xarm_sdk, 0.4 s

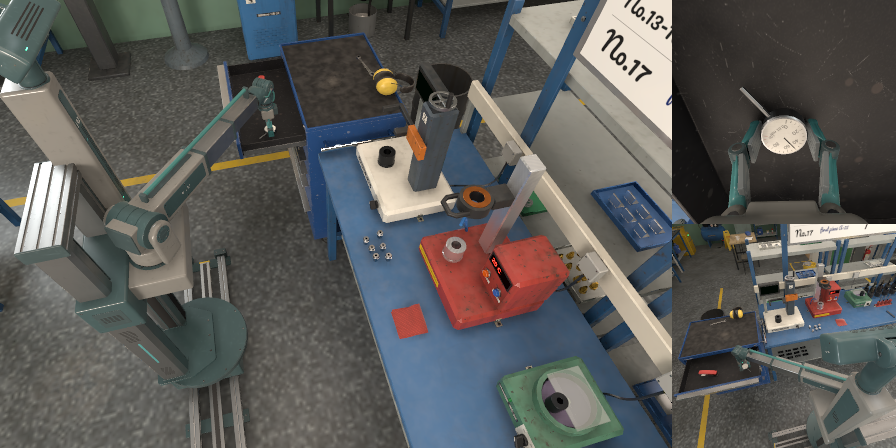R 522 649 18, 0 0 -100, 0 100 0, 55. Base. Camera 443 -857 1311, 15 57 -81, 97 -25 0
arm.set_servo_cartesian([521.5, 649.0, 17.9, 179.9, 0.2, 179.7])
arm.set_gripper_position(485)
base.move(0.0, 0.0, 0.0)

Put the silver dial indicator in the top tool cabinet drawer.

arm.set_servo_cartesian([517.2, 651.5, 75.6, 179.7, 0.2, 179.8])
arm.set_gripper_position(672)
base.move(0.0, -0.1, 0.0)
